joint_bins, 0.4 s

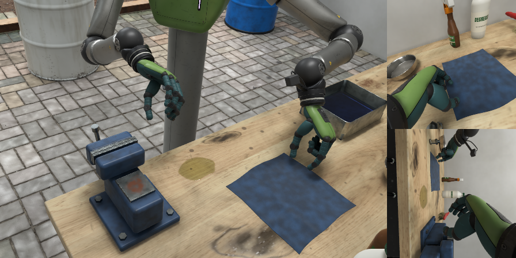R joints 35 5 -42 101 31 -49 -55, 585 121 1021, 78 22 -58, -7 96 26, 40, tips 15 20 125, 21 74 125, 4 74 125, -13 75 122, -27 77 109. L joints -6 65 0 114 29 -68 94, 502 476 934, 34 -21 -92, -53 -85 -1, 23, tips 15 -20 124, 15 -74 126, 6 -44 74, -10 -40 66, -22 -39 60. Camera 1224 361 1518, -77 -19 -62, -30 95 9

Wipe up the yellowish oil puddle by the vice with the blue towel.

156 111 103 91 136 122 189 107 128 128 128 128 128 128 128 128 128 128 128 128 128 128 128 127 125 126 125 124 132 128 62 128 128 128 128 128 128 128 128 128 128 128 128 128 128 128
